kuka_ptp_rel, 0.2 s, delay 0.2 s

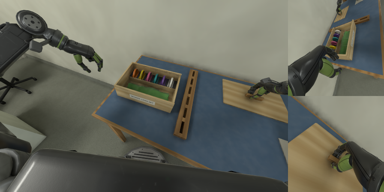R joints 64 68 -69 50 85 -45 -1, 536 -639 24, -1 0 -100, 95 -32 -1, 19, tips 15 29 124, 23 64 125, 6 64 125, -10 40 67, -22 39 60. L joints 84 70 -68 95 117 -78 -42, 455 299 212, 1 -6 -100, -37 93 -6, 34, tips 15 -23 124, 23 -71 125, 6 -71 125, -10 -40 66, -21 -39 60. Torso joints 361. Base. Camera 95 7 520, 59 6 -81, 11 -99 0

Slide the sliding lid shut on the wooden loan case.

R: PTP_REL {A1 -0.01, A2 0.05, A3 -0.01, A4 0.08, A5 -0.01, A6 0.01, A7 0.04}
R: GRIP(14.1)
R: SET_index({index_x 0.0, index_y -3.1, index_z 0.1})
R: SET_middle({middle_x 0.0, middle_y -2.2, middle_z 0.1})
